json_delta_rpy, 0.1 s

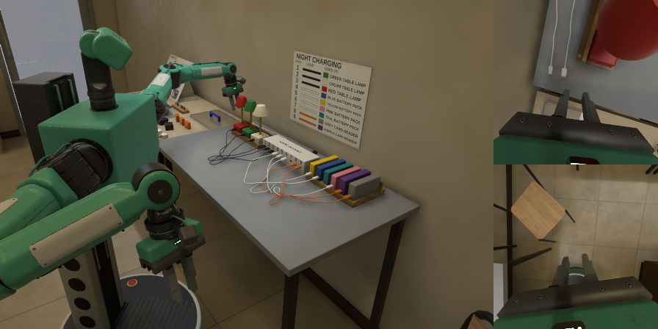R 427 -484 217, 21 -14 -97, -57 -82 0, 25. L 294 932 115, 20 -4 -98, -68 -72 -11, 25. Base. Camera 604 -952 723, -12 88 -45, 99 13 1

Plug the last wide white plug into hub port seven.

{"left": {"position": {"x": 10.6, "y": 7.6, "z": -0.9}, "rotation": {"roll": 0.2, "pitch": -0.1, "yaw": -0.9}}}
